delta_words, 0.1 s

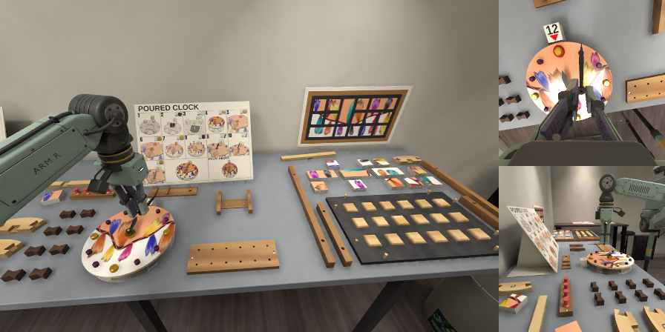R -280 377 376, 0 100 0, 99 0 -14, 11. Base. Camera 1362, 0 55 83, 100 0 0

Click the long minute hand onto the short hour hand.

R left 24 down 4 near 17 ccw 9 close 11 B500500500
